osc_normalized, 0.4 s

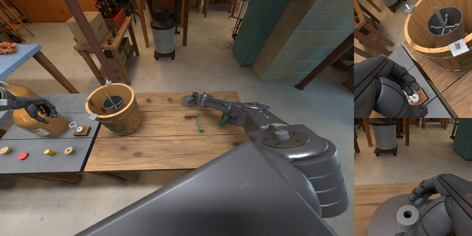R 627 -387 33, 47 40 -79, 65 -76 0, 51, tips 12 7 105, 20 71 105, 5 71 105, -9 34 55, -18 33 50. L 561 299 313, -22 8 -97, -88 42 23, 23, tips 13 -21 105, 18 -56 106, 4 -57 106, -11 -57 103, -23 -59 92. Base. Camera 117 -31 691, 50 -25 -83, -44 -90 0

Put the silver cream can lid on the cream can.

[0.000, 0.000, 0.000, 0.000, 0.000, 0.000, 0.04, 0.000, 0.040, 0.000, 0.000, -0.045, 0.000, -0.002, -0.037, -0.002, 0.000, 0.000, 0.000, 0.000, 0.000, 0.000, 0.000, 0.000, 0.000, 0.000, 0.000, 0.000, 0.44, 0.000, 0.000, 0.000, 0.000, 0.000, 0.000, 0.000, 0.000, 0.000, 0.000, 0.000, 0.000, 0.000, 0.000, 0.000, 0.000, 0.000, 0.000]
